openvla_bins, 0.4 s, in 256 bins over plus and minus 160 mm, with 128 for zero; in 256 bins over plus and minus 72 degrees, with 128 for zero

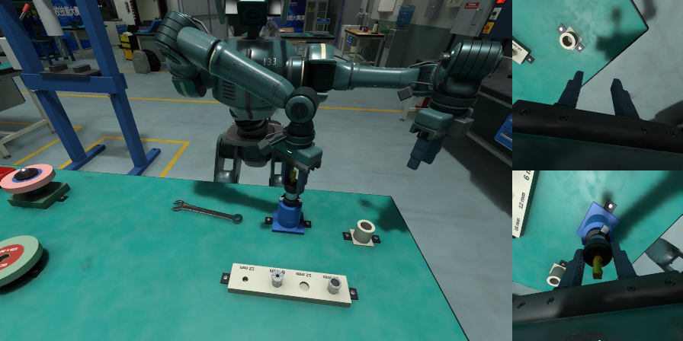R 94 36 592, 0 81 58, -62 -46 64, 41. L 376 -23 525, -1 82 58, 89 -25 37, 44. Base. Camera 515, 1 -82 -58

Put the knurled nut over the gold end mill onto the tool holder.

128 128 129 128 163 153 130 128 128 128 128 128 128 102 128 128 128
